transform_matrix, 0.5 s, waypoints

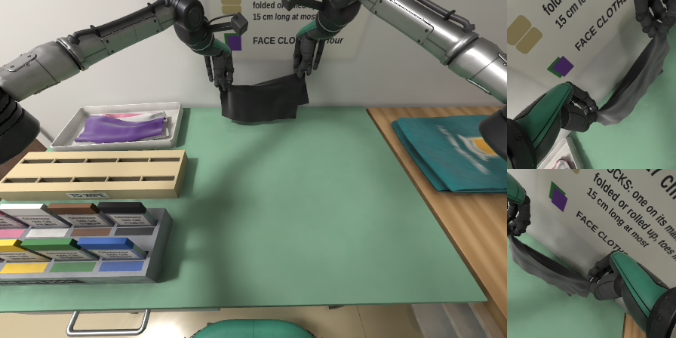R 726 -125 967, 0 6 -100, 99 15 1, 0, tips 15 44 123, 20 57 126, 3 56 125, -12 50 122, -28 52 109. L 721 80 933, 0 -4 -100, -97 25 -1, 0, tips 15 -43 122, 23 -56 125, 4 -54 124, -13 -51 122, -28 -53 110. Base. Head 0 38. Camera 175 0 1218, 64 0 -77, 0 -100 0
right matrix: -0.151 0.988 0.002 0.726 0.987 0.151 0.059 -0.125 0.058 0.011 -0.998 0.967; gripper: 0.000; thumb: 0.015 0.044 0.123; index: 0.020 0.057 0.126; middle: 0.003 0.056 0.125; ring: -0.012 0.050 0.122; little: -0.028 0.052 0.109
left matrix: -0.255 -0.967 0.000 0.721 -0.966 0.255 -0.039 0.080 0.038 -0.010 -0.999 0.933; gripper: 0.000; thumb: 0.015 -0.043 0.122; index: 0.023 -0.056 0.125; middle: 0.004 -0.054 0.124; ring: -0.013 -0.051 0.122; little: -0.028 -0.053 0.110
base: 0.000 0.000 0.000
head: 0.000 0.665

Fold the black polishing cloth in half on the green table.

right matrix: -0.150 0.989 -0.002 0.702 0.987 0.150 0.060 -0.127 0.060 0.007 -0.998 0.940; thumb: 0.019 0.068 0.111; index: 0.020 0.039 0.118; middle: 0.004 0.048 0.121; little: -0.028 0.053 0.109
left matrix: -0.252 -0.968 -0.009 0.701 -0.967 0.252 -0.035 0.079 0.036 0.000 -0.999 0.906; thumb: 0.018 -0.067 0.110; index: 0.020 -0.041 0.119; middle: 0.005 -0.048 0.121
base: 0.000 -0.001 0.000
